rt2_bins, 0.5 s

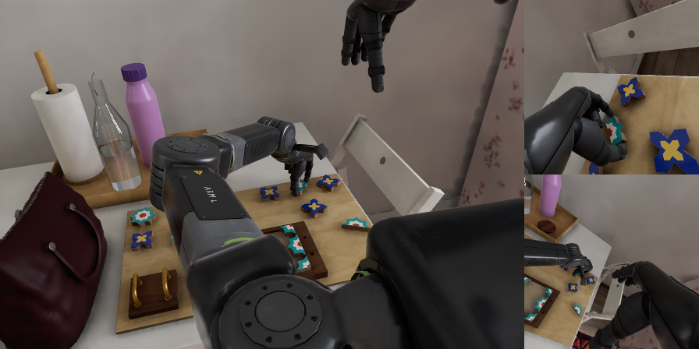R 437 21 409, 0 0 -100, 100 0 0, 96, tips 15 -12 123, 21 106 124, 4 106 125, -13 107 122, -28 104 102. L 673 59 28, 0 0 -100, -79 62 0, 33, tips 15 -14 124, 15 -80 125, 6 -44 74, -10 -40 66, -21 -39 60. Base. Camera -105 248 621, 82 -9 -57, -15 -99 -6

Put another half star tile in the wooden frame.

0 128 128 128 128 128 128 0 128 128 128 128 128 128 128 128 128 128 128 128 128 128 128 128 128 126 128 128 128 187 128 124 128 128 132 128 128 128 128 128 128 128 128 128 128 128 128 128
